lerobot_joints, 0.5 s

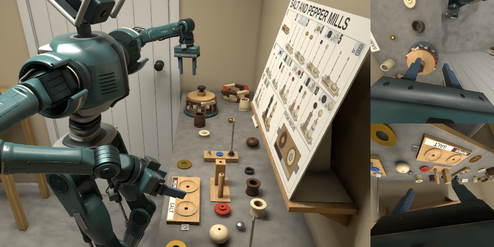R joints 114 90 -135 128 -84 23 -24, 406 -246 146, 51 60 -62, -77 64 -1, 94. L joints 101 114 -83 130 -83 104 -77, 230 458 233, 3 1 -100, -100 6 -3, 54. Torso joints 459. Base. Camera 646 -853 662, -28 85 -45, 95 31 0
{"right_j1.pos": 113.6, "right_j2.pos": 89.8, "right_j3.pos": -135.0, "right_j4.pos": 127.9, "right_j5.pos": -84.2, "right_j6.pos": 23.2, "right_j7.pos": -24.3, "right_grip.pos": 85, "left_j1.pos": 101.0, "left_j2.pos": 114.1, "left_j3.pos": -82.9, "left_j4.pos": 130.0, "left_j5.pos": -83.2, "left_j6.pos": 104.4, "left_j7.pos": -77.1, "left_grip.pos": 49, "t1.pos": 458.6, "forward.pos": 0.0, "left.pos": 0.0, "turn_left.pos": 0.0}

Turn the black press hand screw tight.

{"right_j1.pos": 113.8, "right_j2.pos": 90.0, "right_j3.pos": -134.7, "right_j4.pos": 128.1, "right_j5.pos": -84.2, "right_j6.pos": 23.9, "right_j7.pos": -24.1, "right_grip.pos": 86, "left_j1.pos": 98.6, "left_j2.pos": 114.1, "left_j3.pos": -80.1, "left_j4.pos": 130.2, "left_j5.pos": -81.6, "left_j6.pos": 104.4, "left_j7.pos": -76.7, "left_grip.pos": 49, "t1.pos": 454.9, "forward.pos": 0.1, "left.pos": -0.1, "turn_left.pos": 0.0}
